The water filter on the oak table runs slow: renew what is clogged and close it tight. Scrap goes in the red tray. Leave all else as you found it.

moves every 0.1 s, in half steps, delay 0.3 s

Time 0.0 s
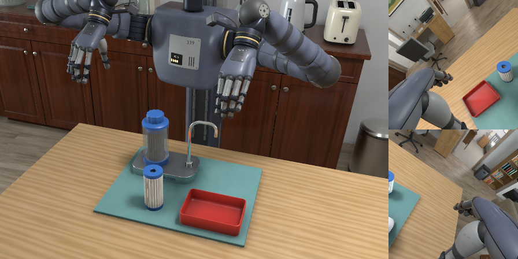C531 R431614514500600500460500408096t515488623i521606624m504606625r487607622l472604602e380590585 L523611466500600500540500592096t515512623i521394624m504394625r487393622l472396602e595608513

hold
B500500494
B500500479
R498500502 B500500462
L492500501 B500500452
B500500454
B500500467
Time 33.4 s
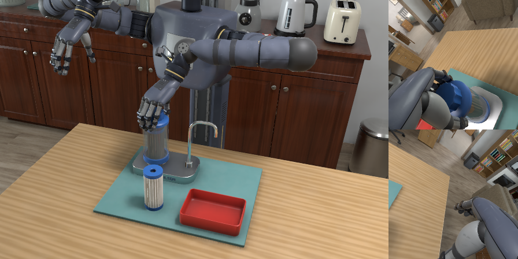C531 R416614527500600500446500416096t515488623i521606624m504606625r487607622l472604602e376590604 L475647504500600500560500580070t516494625i522409625m503408625r487415622l472413610e565588500

L498496498500394498500e393454517
L498496498500394500500e403434536
L500494500500412500500e425436541
L500492502500440498500e454462529
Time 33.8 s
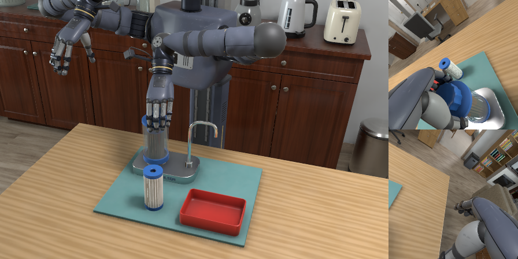C531 R416614527500600500446500416096t515488623i521606624m504606625r487607622l472604602e376590604 L474647503500600500486500599070t516494625i522409625m503409625r487415622l472413610e541580500

L500494500500468500500t501459492m502514499r500505499
L502498498500488500500
hold
L500500502t500459492r501503500
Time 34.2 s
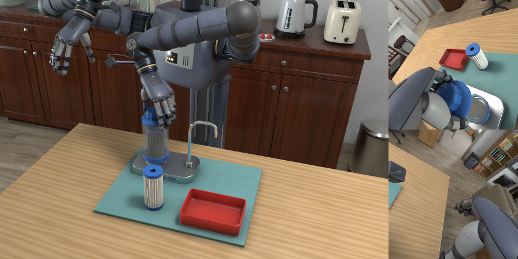C531 R416614527500600500446500416096t515488623i521606624m504606625r487607622l472604602e376590604 L474646503500600500433500575070t516494625i522409625m503409625r487415622l472413610e530571506

hold
L500488502500506500500
L500468500500514500500r500505500
L502442498500528500500
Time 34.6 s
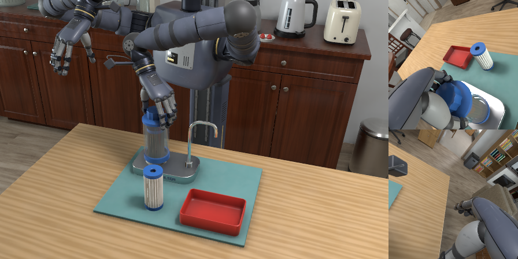C531 R416614527500600500446500416096t515488623i521606624m504606625r487607622l472604602e376590604 L474646503500600500433500574071t515494625i522409625m504408625r487415622l472413610e530571506

L502418500500544500500
L502404502500556500500e563466518
L500398502500560500500e569472519
L494408496500560500500e563486512
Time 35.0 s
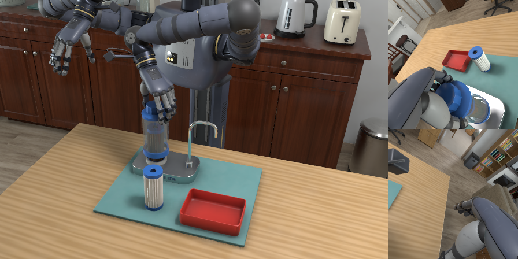C531 R416614527500600500446500416096t515488623i521606624m504606625r487607622l472604602e376590604 L474634503500600500449500586071t515494625i522409625m504408625r487415622l472413610e537567508

L487428485500560500500e554500502
L472456466500552500500t503459492e529512492
L452480443500538500500e499518486
L440500430500522500500e471520484
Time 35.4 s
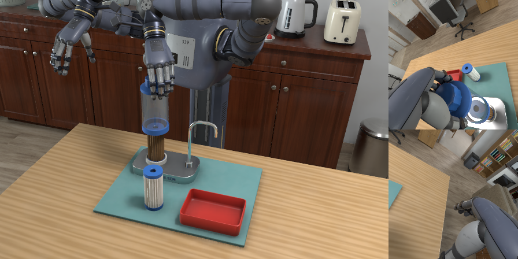C531 R416614527500600500446500416096t515488623i521606624m504606625r487607622l472604602e376590604 L473617502500600500487500599071t515494625i522409625m504408625r487415622l472413610e550563511

L437514428500510500500e455520483
L444540436e453524481
L457566451e461532479
L472586466e469536480
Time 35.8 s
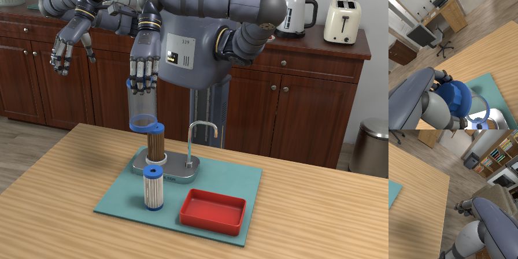C531 R416614527500600500446500416096t515488623i521606624m504606625r487607622l472604602e376590604 L463613490500600501512499599071t515494625i522409625m504408625r487415622l472413610e545567508

L483598479e477540478
L491602487e483540479
L494602496e485542481
L498592500e487540483
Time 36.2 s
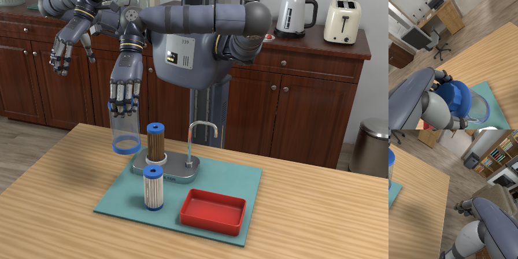C531 R416614527500600500446500416096t515488623i521606624m504606625r487607622l472604602e376590604 L454631479501600501513499599071t515494625i522409625m504408625r487415622l472413610e538575503

L500578500e489532487
L500554502
L500532502
L500514502
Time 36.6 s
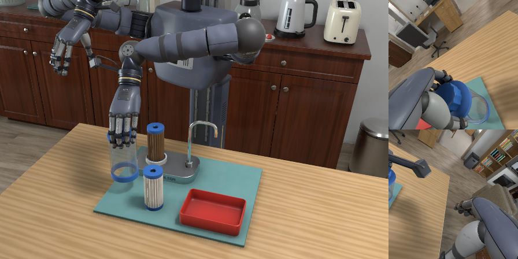C531 R416614527500600500446500416096t515488623i521606624m504606625r487607622l472604602e376590604 L453649479500600500512500599071t515494625i522409625m504408625r487415622l472413610e535583499

L502504500
L502500500
hold
hold
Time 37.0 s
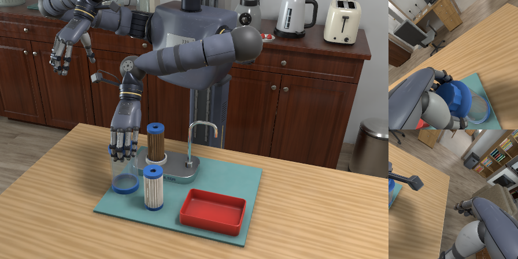C531 R416614527500600500446500416096t515488623i521606624m504606625r487607622l472604602e376590604 L453656479500600500512500599071t515494625i522409625m504408625r487415622l472413610e535585499

Lt502465495i498523499m502512499
L500498500500498500500t501485500i499509501m501505500r500502500
L500496500t500501500i500499500m500499500r500499500
L500490500t500502500i500498500m500498500r500498500l500499500
L500472500t500502500i500497500m500497500r500496500l500498500
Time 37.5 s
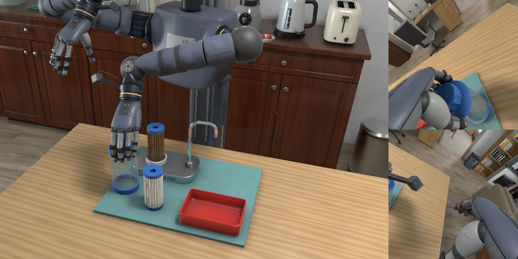C531 R416614527500600500446500416096t515488623i521606624m504606625r487607622l472604602e376590604 L454656479500600500511500599072t516495625i522408626m504408625r487415622l472413610e535585499

L500452502t500503500i500497500m500496500r500496500l500496499
L502434504t499511499i500491500m500491500r500486500l500489495
L507428509t500514498i499492500m500489500r500482500l500489495e515464515
L522440528500502500500i499493498r501486499e531464514
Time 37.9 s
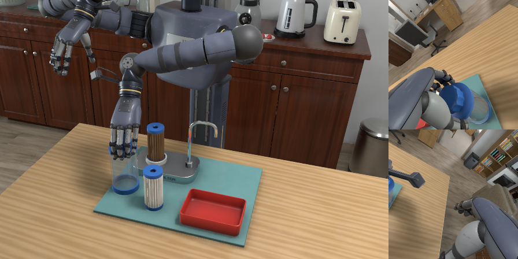C531 R416614527500600500446500416096t515488623i521606624m504606625r487607622l472604602e376590604 L453650479500600500511500599079t516498625i522405625m504404625r487411622l472411609e535583499

L543460549i499497499l500493497e541472511
L556480566l499494497e550480509
L563494572l499493497e550484509
L563508574500502500500e546490507
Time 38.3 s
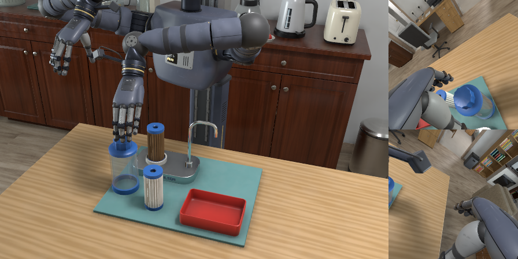C531 R416614527500600500446500416096t515488623i521606624m504606625r487607622l472604602e376590604 L460637486500600500512500599096t515512623i521394624m504394626r488393621l473401605e542576502

L556520568e538496504
L541534549
L522540528
L507528510
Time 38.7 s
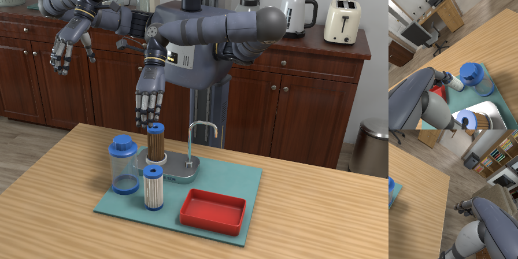C531 R416614527500600500446500416096t515488623i521606624m504606625r487607622l472604602e376590604 L471639500499600499513501599096t516512623i521394624m504394626r488393621l472396602e551574504

hold
hold
hold
L500516500t500486502i500508501m500508500r500509500l500506503
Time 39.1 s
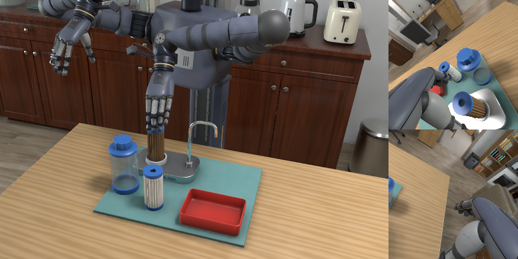C531 R416614527500600500446500416096t515488623i521606624m504606625r487607622l472604602e376590604 L474645503500600500513500599096t515512623i521394624m504394626r488393621l472396602e552576503

L500534498t500482502i500511501m500512500r500513500l500508505
L500546498i500513501m500511500r500513500
L500546500t499489500i500511500m500512500r500513500l500505503
L500534502t499489500i500511500m500512500r500513500l501511503
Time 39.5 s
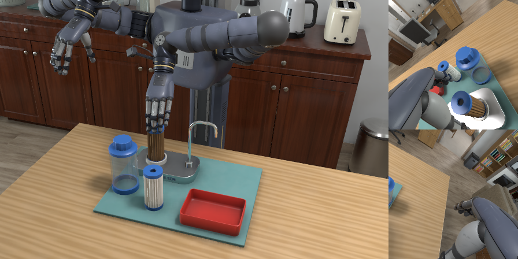C531 R416614527500600500446500416096t515488623i521606624m504606625r487607622l472604602e376590604 L474648503500600500513500599084t516501625i521403626m504401626r488402621l472401605e551577502

L500518502t500488500i500510500m500512500r500512500l501509503
L500506500t500490500i500511500m500512500r500512500l500512501
Lt500491500i500512500m500512500r500512500l499507499
L500500500t500495500i500511500m500511500r500505500
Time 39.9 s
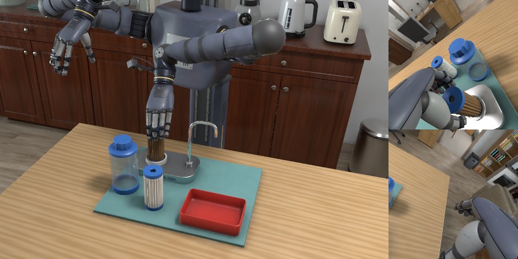C531 R416614527500600500446500416096t515488623i521606624m504606625r487607622l472604602e376590604 L474655503500600500513500599055t515486625i521417626m504417626r488418621l473415610e549581500

Lt501487497i500506499m500502499l500504499
Lt503470492i500511497m500503498
Lt504458485i499518495m500507497
Lt503463487i499521495m501511497
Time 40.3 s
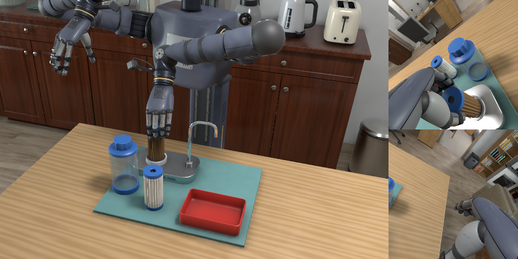C531 R416614527500600500446500416096t515488623i521606624m504606625r487607622l472604602e376590604 L474656503500600500513500599044t515482625i521424626m504423626r488427621l473424609e549581500

L500496500t503463486i499526493m501517495r500503500l500504500
L500480500e506486506
L502462496e513478511
L509452483i499526494m501516496e529480512
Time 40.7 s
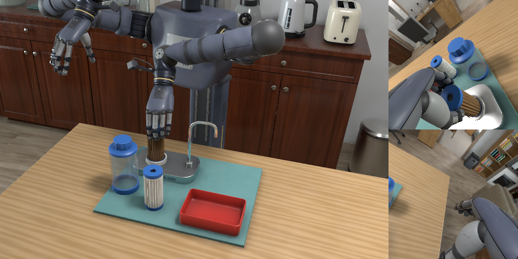C531 R416614527500600500446500416096t515488623i521606624m504606625r487607622l472604602e376590604 L474656504500600500513500599042t516478624i521422626m504421626r488428621l473426609e549581500

L518450465
L532466438
L544486413
L552498405
